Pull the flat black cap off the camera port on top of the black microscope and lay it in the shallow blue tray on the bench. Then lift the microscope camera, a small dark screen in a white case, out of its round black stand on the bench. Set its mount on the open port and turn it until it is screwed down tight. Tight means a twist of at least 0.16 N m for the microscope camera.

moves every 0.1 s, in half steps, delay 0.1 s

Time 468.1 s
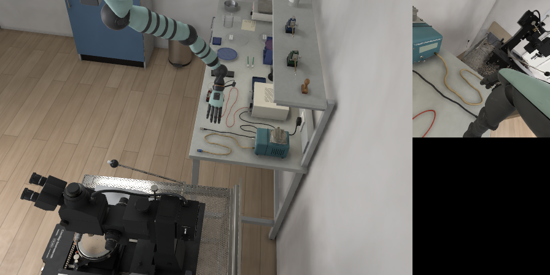C548 R538857611500600500488500401096t515488623i526605624m505606625r484606622l460602603e491745627

hold
R497502492502504501500t500503501i500497501m500496500r500496500l501497501
R496508478504512502500t500507501i499493501m500493500r501493500l501495503
R488514461503522504500t500510501i499490501m500490500r501490500l501493503
R471522450505528507500t500511500i499490500m500489500r501490500l501494503
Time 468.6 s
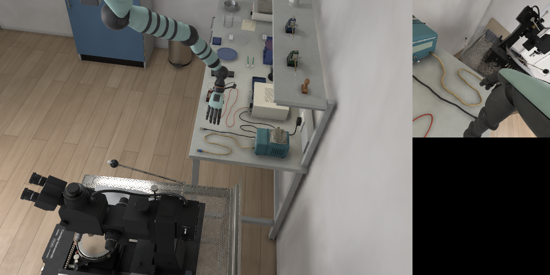C548 R536859607499600501479501402089t515495624i525598626m505599625r485599622l461597606e493745624

R453528447504530509500t500506501i500499500m500499500r500495500
R435532452503528513500t501522501i499490501m500494500r500495500l501496502
R416532462499524515500t500502500i500498500m500498500r500498500l500498501
R410528470497518514500m500496500r500498500l501498501
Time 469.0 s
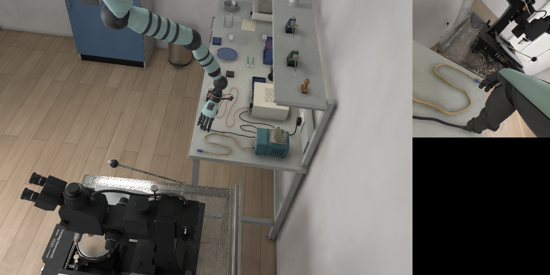C548 R522866596491599504459500409064t516511626i524589626m505592625r485592622l463592608e497745616

R404526481496512516500t500502499i500499500m500496500
R401522484495508515500t500496499i500500499m500499500
R399518487495506515500
R399512487495504515500
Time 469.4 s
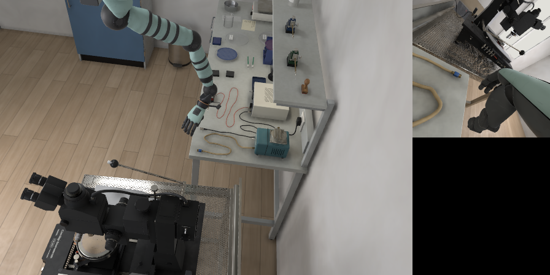C548 R500871592480598501453492412070t515505624i524590625m505590625r485591622l463591608e496745617

R399508487493500514500i500501500
R397506486493498514500
R397502482493498514500
R399496478492498512500
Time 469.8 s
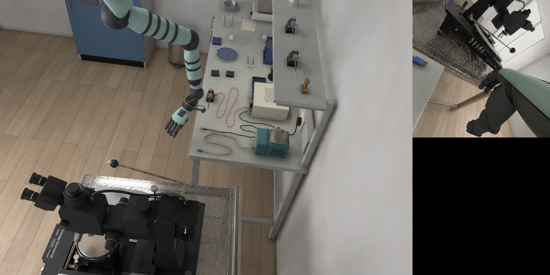C548 R476872589470595496455482413073t515503624i525591625m505591625r485591622l463591608e493747621

R402490477492496512500
R403488476492496512500
R403484469492496512500
R403480467490494511500
